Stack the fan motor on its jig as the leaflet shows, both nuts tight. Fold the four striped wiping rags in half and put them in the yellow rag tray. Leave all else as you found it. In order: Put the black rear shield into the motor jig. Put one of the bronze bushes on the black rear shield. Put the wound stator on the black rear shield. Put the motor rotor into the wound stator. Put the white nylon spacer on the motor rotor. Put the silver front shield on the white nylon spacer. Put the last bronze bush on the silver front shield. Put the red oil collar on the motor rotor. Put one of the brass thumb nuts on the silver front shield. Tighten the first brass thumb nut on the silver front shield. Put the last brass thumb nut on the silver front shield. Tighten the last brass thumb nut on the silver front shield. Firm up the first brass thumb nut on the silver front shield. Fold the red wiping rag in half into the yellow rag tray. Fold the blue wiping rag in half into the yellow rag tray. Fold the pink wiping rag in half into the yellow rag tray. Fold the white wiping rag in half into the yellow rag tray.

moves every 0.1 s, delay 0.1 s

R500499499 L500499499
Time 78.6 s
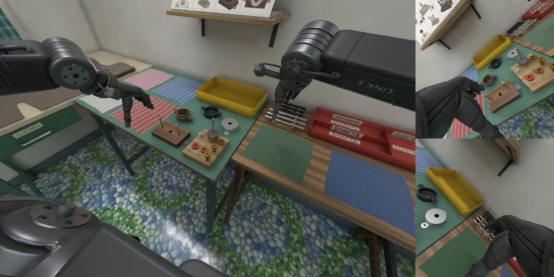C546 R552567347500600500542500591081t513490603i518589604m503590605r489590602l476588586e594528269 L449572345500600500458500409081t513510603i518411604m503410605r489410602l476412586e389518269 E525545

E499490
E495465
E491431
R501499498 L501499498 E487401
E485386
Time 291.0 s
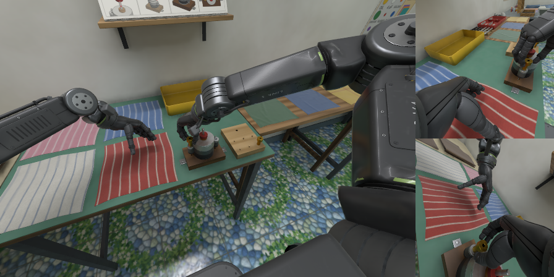C546 R486590338502600500417502556024t512521604i520557605m505558606r492534556l482533550e576523316 L448596338539583459465472410081t513510603i518411604m503410605r489410602l476412586e392555266 E480545

R500498501501478502500
hold
R500499499
hold
hold
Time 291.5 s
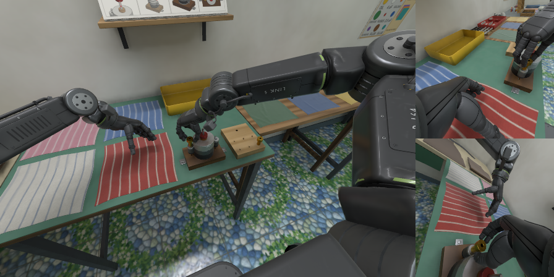C546 R486590338500600501406499533024t512521604i520557605m505558606r492534556l482533550e579528316 L448597338539582459465472410081t513510603i518411604m503410605r489410602l476412586e393555266 E480545

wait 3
R500500499
R499500498
hold
hold
R500500499
hold
hold
Rt500504500i500494500m500494500
hold
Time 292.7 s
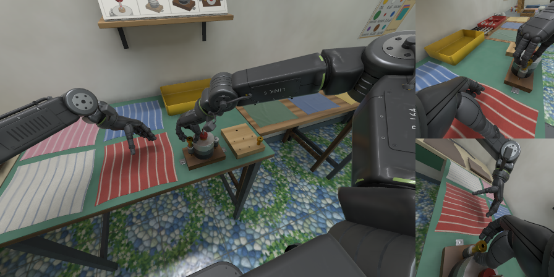C546 R486591338500600500406500533024t512521604i520557605m505558606r492534556l482533550e579528317 L448597338539582459465472410081t513510603i518411604m503410605r489410602l476412586e393555266 E480545

Rt500504501i500494500m500494500
Rt500499500i500494500m500494500
Rt501504499i500497499m500497499r500500499
Rt501511496i499494497m500495497r500500498l500500498
Rt502519494i498492496m500493495
Rt502519494m500492496r500500497l501500498
R500499499500504500500i498491497l501501498
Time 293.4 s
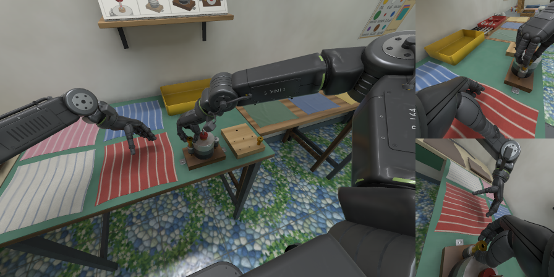C546 R486591338500600500406500533016t513523604i520551605m505552605r492534555l482533549e579528317 L448597338539582459465472410081t513510603i518411604m503410605r489410602l476412586e393555266 E480545

R500498499500510500500r500500498
R500499499500519500500r499500498l500500498
R500499499500528500500r499500498l500500498
R500499499500535500500
R500499499500538500500r500500498l500500498e481485501
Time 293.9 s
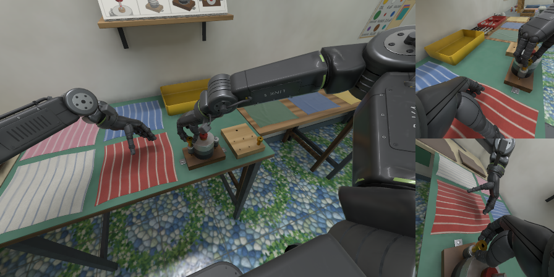C546 R486591338500600500412500548015t512524604i520551605m505552605r492534551l482533546e578526316 L448597338539582459465472410081t513510603i518411604m503410605r489410602l476412586e393555266 E480545

R501499499500539500500
R501499499500540500500
R500499499501540500500m499491496r500501498l500501499
R500498499501540500500
R500498499501540500500
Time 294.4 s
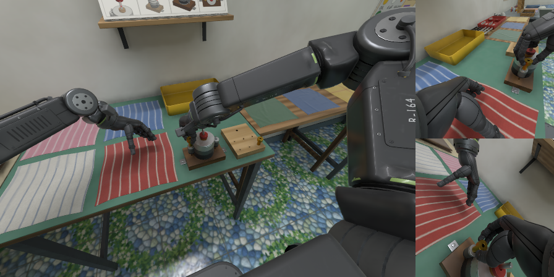C546 R486591338500600499447501585014t512525604i520551605m505552605r492534549l482533544e571521317 L448597338539582459465472410081t513510603i518411604m503410605r489410602l476412586e393555266 E480545

R501499499501540500500e463487501
R501499499500540500500e457478495
R501499499500540500500e451468486
R501499499500540500500e447465480
R501498499501540500500e446468478
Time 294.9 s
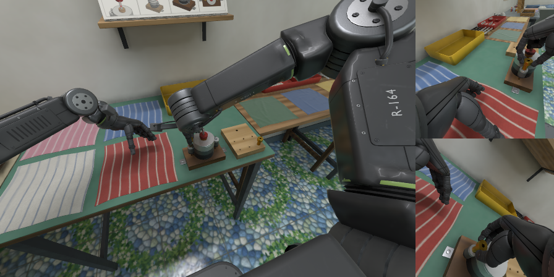C546 R486591338500600500492500600014t511525604i520551605m505552605r492535548l482534543e556514316 L448597338539582459465472410081t513510603i518411604m503410605r489410602l476412586e393555265 E480545

R501498499501540499500e450476480
R501498499501540499500
R501498499500537500500
R501499499500532500500e472500494
R501499499500524500500
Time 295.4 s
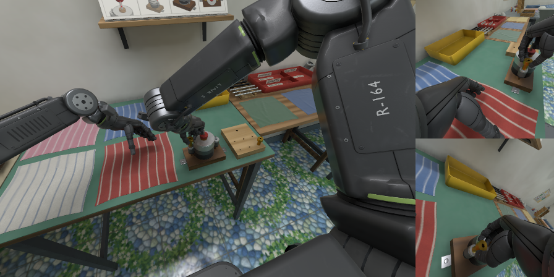C546 R487591338500600500548500588014t512524604i520551605m505552605r492535548l482534543e539506310 L448597338539582459465472410081t513510603i518411604m503410605r489410602l476412586e393555266 E480545

hold
hold
hold
R501499499500501500500
hold
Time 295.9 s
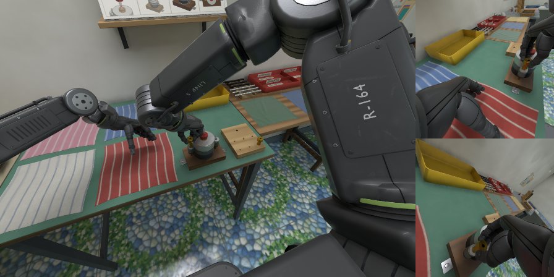C546 R486591338500600500565500576014t511524604i520551605m505552605r492535548l482534543e534506308 L448597338539582459465472410081t513510603i518411604m503410605r489410602l476412586e393555265 E480545

Rt504517495m500492497r500501499l500501499
Rt502509498i499495499m500496499
Rt499500500i500499500m500499500r500499500l500500501
Rt500499500i500501500m500501500r500499501l500499501
Rt500498500i500502500m500502500
Ri500502499m500502499
Rt500498500i500503500m500503500
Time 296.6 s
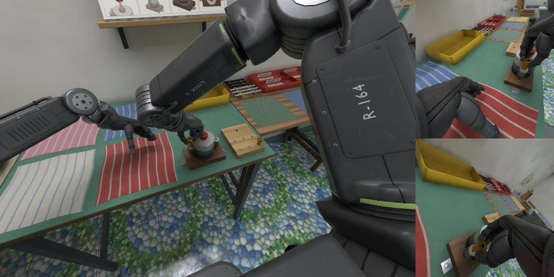C546 R486591338500600500566500575019t511522604i520553606m505554606r492534548l481534544e533506308 L448597338539582459465472410081t513510603i518411604m503410605r489410602l476412586e393555266 E480545

R501499499m500503500
Rt500499500m500502500
hold
hold
R501499499500494500500
R501499499500484500500e507496499
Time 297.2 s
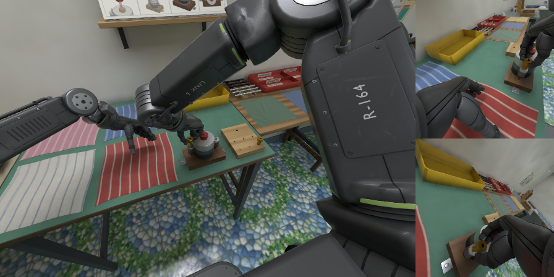C546 R486590338500600500566500575022t511521604i520556605m505556605r492534548l481534544e533506308 L448597338539582459465472410081t513510603i518411604m503410605r489410602l476412586e393555266 E480545

R501499499500471500500
R501500500500458500500i500501500m500501500
R500500499500449500500t501500500i500502500r500499502l501499502
R500500498500444500500r500499505l501498503e555514515
R500499498500442501500l501499504e568532524
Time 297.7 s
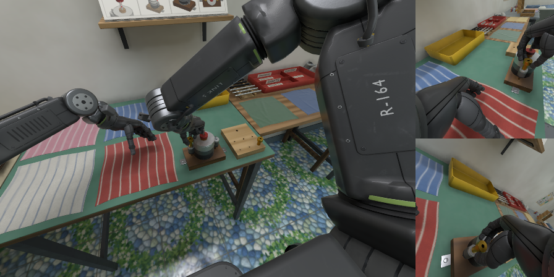C546 R487591339501600500540500592023t511521604i520556606m505557605r492534548l481534544e541504309 L448597338539582459465472410081t513510603i518411604m503410605r489410602l476412586e393555266 E480545

R500499499500442501500t501500500l500500503e572539523
R501499500500441501500r500500502l500500502e570543518
R501499500501441501500r500500502
R501499499501441501500l500500501
R501498499501441502500m501501500l500500501e545535503
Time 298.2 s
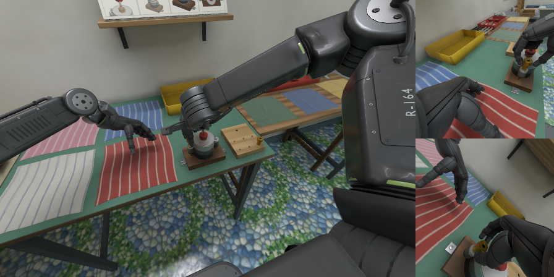C546 R486591338501600499457501590024t512521604i520558606m505557605r492533554l482533548e565515315 L448597338539583459465472410081t513510603i518411604m503410605r489410602l476412586e392555265 E480545

R501498500500445502500r500501501l500500501
R501498500500452502500
R500498501500464502500
R500499500500478502500
hold
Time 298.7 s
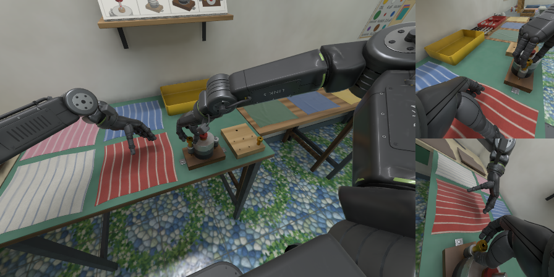C546 R486591338501600500411501546024t513521604i520558606m506558605r492534555l482533550e578526316 L448597338539583459465472410081t513510603i518411604m503410605r489410602l476412586e392555266 E480545

hold
hold
hold
hold
Rt500504500i500494500m500495500
hold
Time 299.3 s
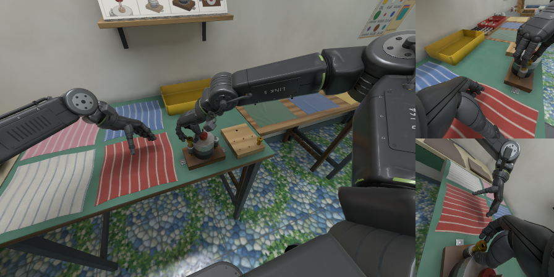C546 R486590338500600500406500533024t513521604i520558606m506558605r492534555l482533550e579528316 L448597338539582459465472410081t513510603i518411604m503410605r489410602l476412586e393555266 E480545

Rt500504500i500494500m500495500
Rt500499500i500494500m500495500
Rt500499500i499498500m500499500
Rt501507498i499496498m499497498
Rt501515496i498494497m499495497r500500497l501501498
Rt502517495i499493497m499494497
R500499499500504500500
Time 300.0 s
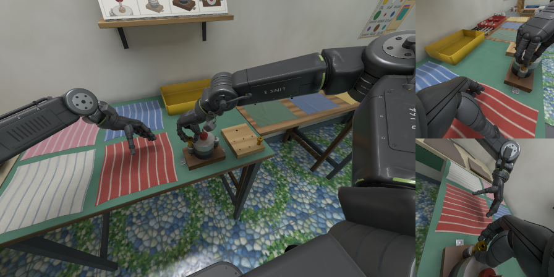C546 R486591338500600500406500533016t513524604i520551605m505552605r492534555l482533549e579528316 L448597338539582459465472410081t513510603i518411604m503410605r489410602l476412586e393555266 E480545

R500499499500511500500i499492498m500494498r500500498l500500498
R500499499500519500500r500500498
R500499499500528500500r500500498l500500498
R500499500501534500500
R500499500501538500500t502515495i498491496m500493497r500500498l500501498
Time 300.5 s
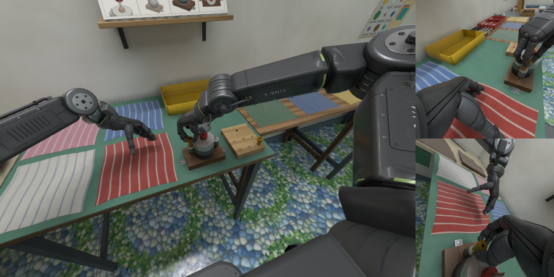C546 R486591338500600499412500548014t512525604i521551606m505552605r492534551l482533546e578525316 L448597338539582459465472410081t513510603i518411604m503410605r489410602l476412586e393555266 E480545

R500499500501539500500t502516495m500492497r500500498
R500499500500540500500l500501498
R500499499500540500500i498491497r500501498
R500499499501540500500e467488504
R500499499501540500500
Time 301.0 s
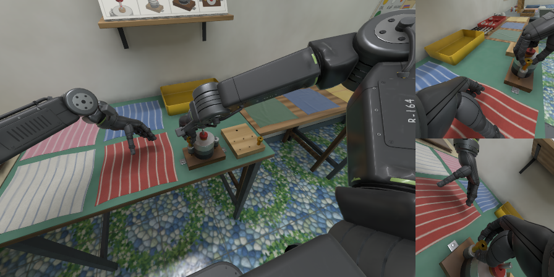C546 R486591338500600499447501585014t512525604i521551605m505552605r492534549l482535544e571521317 L448597338539582459465472410081t513510603i518411604m503410605r489410602l476412586e393555266 E480545

R500499499501540500500e462486501
R500499499500540500500r499501499e457478495
R501499499500540500500e451469487
R501499499501540500500e447465481
R501499499501540499500e447468478
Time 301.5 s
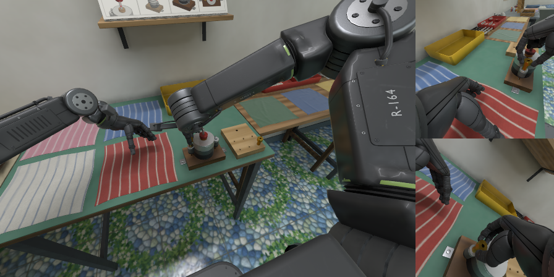C546 R486591338500600499497501600014t512525604i521551605m505552605r491536547l482535543e556514316 L448597338539582459465472410081t513510603i518411604m503410605r489410602l476412586e393555266 E480545

R501499499501540499500e450476480
R501499499500540500500
R501499499500537500500
R501499499500532500500e471500494
R501499499500524500500
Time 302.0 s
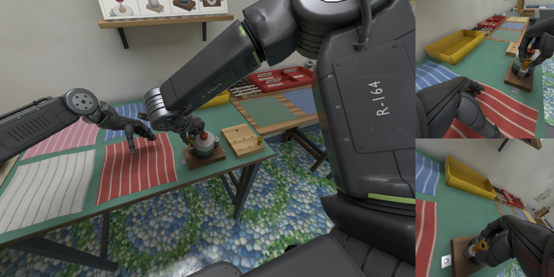C546 R486591338500600500548500588014t512525604i521551605m505552605r491536547l482535543e539506310 L448597338539582459465472410081t513510603i518411604m503410605r489410602l476412586e393555266 E480545

hold
R501499499501507500500
hold
hold
Rt504517495
